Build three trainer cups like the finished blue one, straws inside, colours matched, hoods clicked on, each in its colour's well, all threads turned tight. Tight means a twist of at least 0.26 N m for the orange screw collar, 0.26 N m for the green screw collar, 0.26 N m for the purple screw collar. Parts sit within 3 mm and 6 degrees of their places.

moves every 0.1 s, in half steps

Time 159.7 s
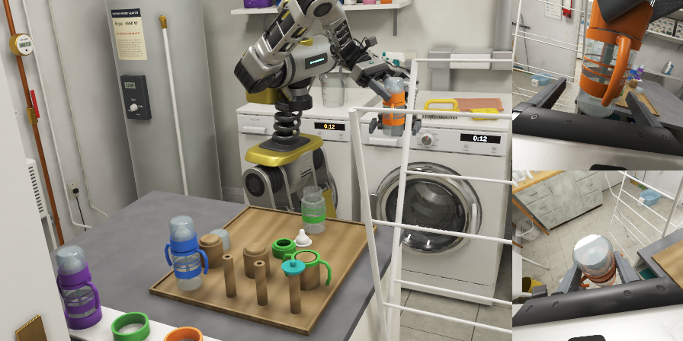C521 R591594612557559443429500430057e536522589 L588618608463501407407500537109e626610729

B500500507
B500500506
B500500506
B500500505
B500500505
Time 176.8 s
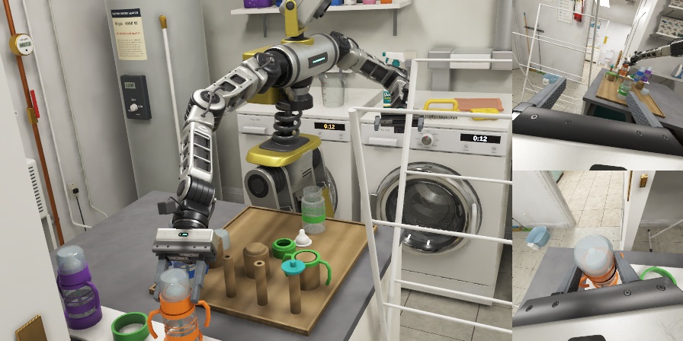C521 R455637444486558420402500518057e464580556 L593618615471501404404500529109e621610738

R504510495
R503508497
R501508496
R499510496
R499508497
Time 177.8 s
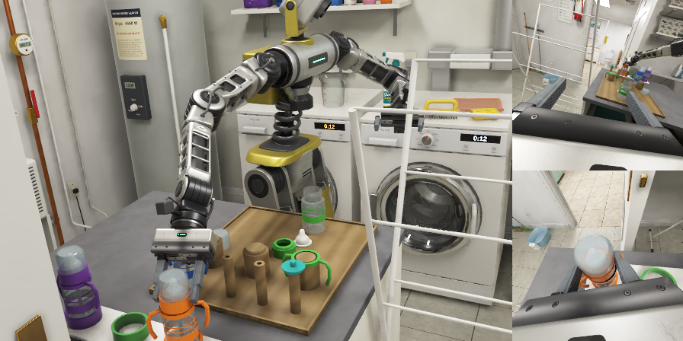C521 R455637444487558420401501517057e464580556 L593618615471501404404500529109e621610738

R496510505
R498510508
hold
R499508504
hold
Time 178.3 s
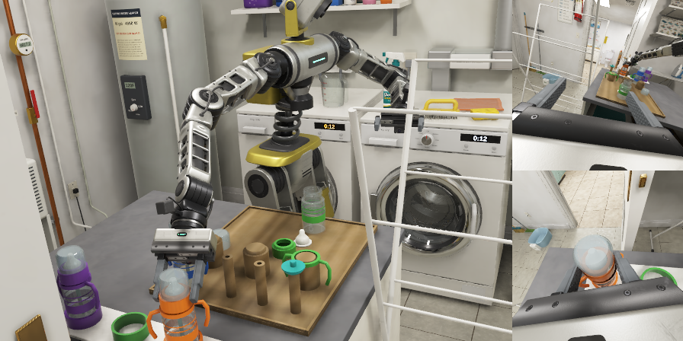C521 R455637445487557419401501517057e463580556 L593618615471501404404500529109e621610738

R499510502
R499508502504498501500
hold
R501508503504498501500
hold
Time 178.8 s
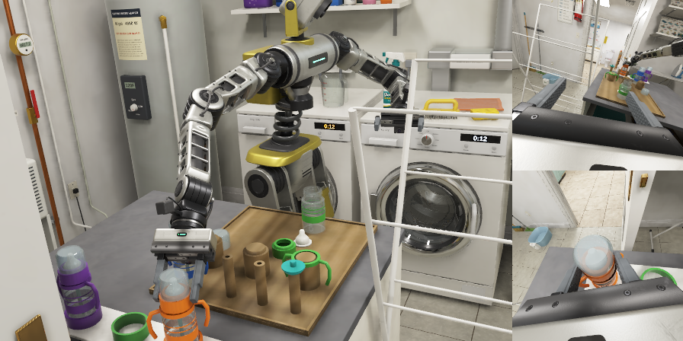C521 R455637445487558419401501516057e463580556 L593618615471501404404500529109e621610738

R503510505
R505508506
R506508506504498501500
R503508503
R501510503
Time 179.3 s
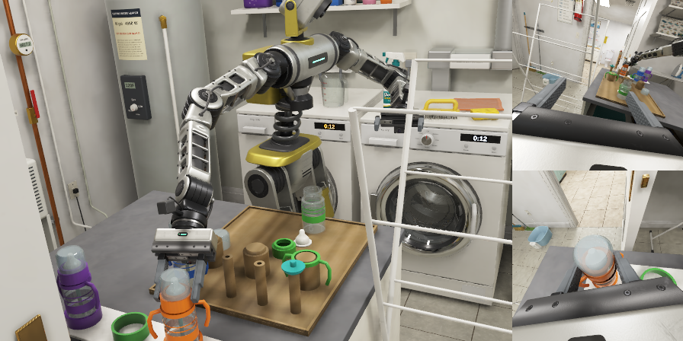C521 R455637445488558419401500515057e463579556 L593618615471501404404500529109e621610738

R501508503504502501500
hold
R501510503
R502510501
R506508502
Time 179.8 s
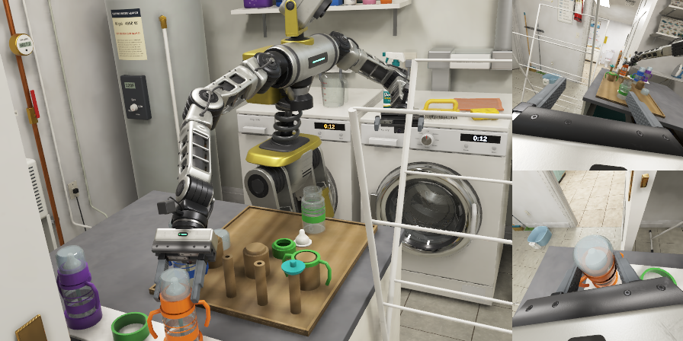C521 R455637445487558419401500516057e463580556 L593618615471501404404500529109e621610738

R506510500
R506510500
R507510498
R509510497
R508510496
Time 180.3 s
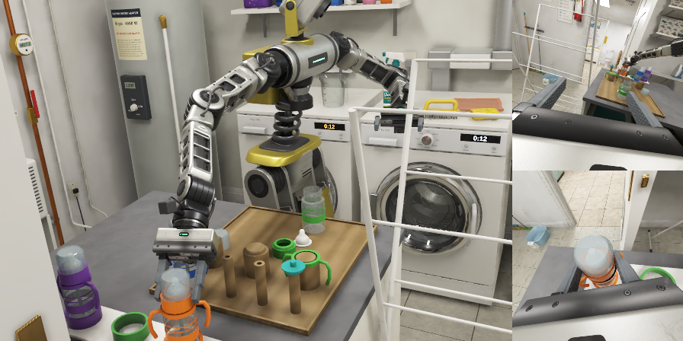C521 R456637444486558420401499517057e464580556 L593618615471501404404500529109e621610738

R508510494501498498500
R508510494
R507510492
hold
R506510494
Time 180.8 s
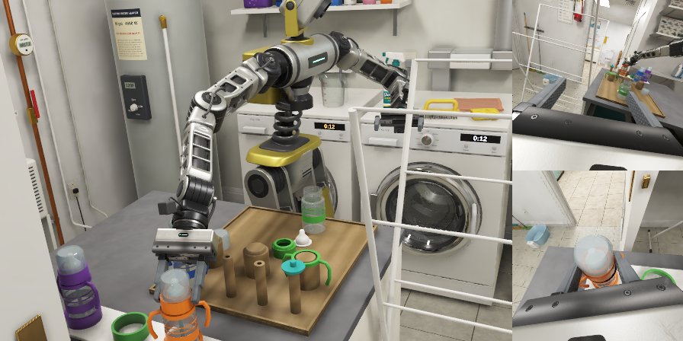C521 R456636444486559420401499516057e465581555 L593618615471501404404500529109e621610738

R506508495
R505510497
R503510499
R503508499
R501508498
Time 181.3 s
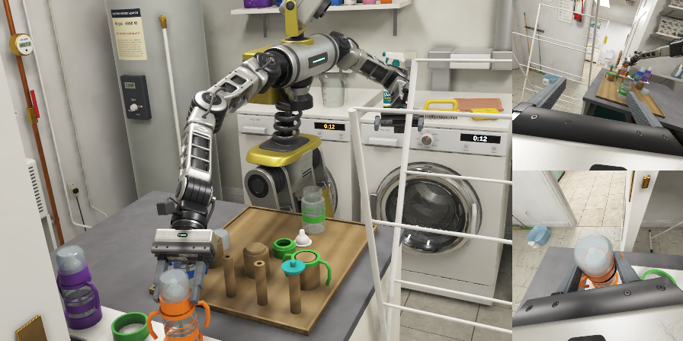C521 R455636443487559420401500516057e465581555 L593618615471501404404500529109e621610738

R500510500
R497510501
R497508501
R497508503
R495508503
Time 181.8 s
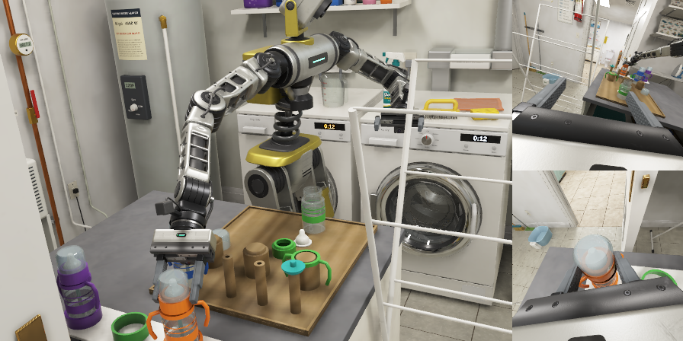C521 R455636444488558419401501515057e464581556 L593618615471501404404500529109e621610738

R494510505
R494508506
R496510507
R494510506
R495510503
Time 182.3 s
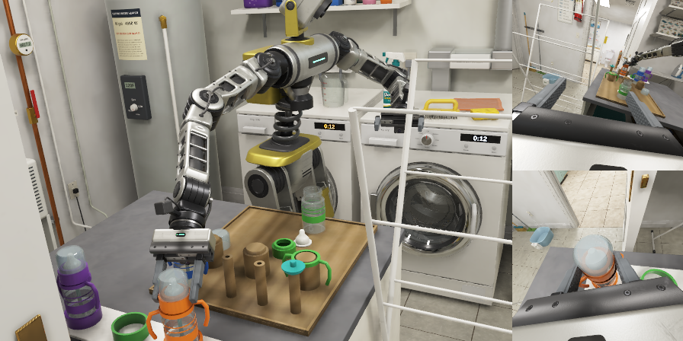C521 R455637444489557419401502515057e463580556 L594618615471501404404500529109e621610738

R497508501505500504500
R497510501505498504500
R497510501505496504500
R499510502503496503500
R499510504
